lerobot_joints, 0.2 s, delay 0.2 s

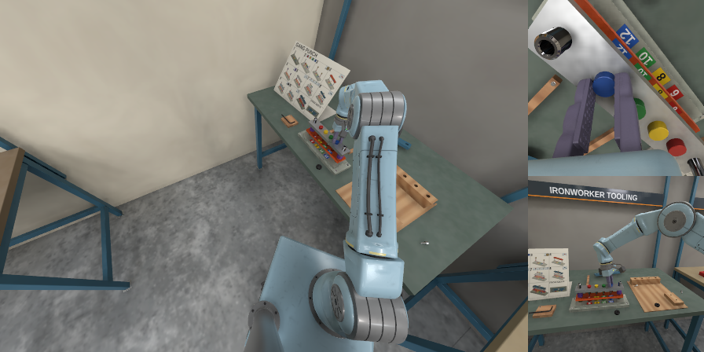R joints -17 55 -13 68 -14 85 -39, 655 114 117, -21 -5 -98, -32 95 2, 19. Torso joints 581. Camera 5 210 700, 51 20 -84, 36 -93 0
{"j1.pos": -17.4, "j2.pos": 54.8, "j3.pos": -13.1, "j4.pos": 67.5, "j5.pos": -14.2, "j6.pos": 84.5, "j7.pos": -39.2, "grip.pos": 26, "t1.pos": 581.4}

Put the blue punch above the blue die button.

{"j1.pos": -17.4, "j2.pos": 54.9, "j3.pos": -13.1, "j4.pos": 67.5, "j5.pos": -14.2, "j6.pos": 84.5, "j7.pos": -39.2, "grip.pos": 41, "t1.pos": 581.4}
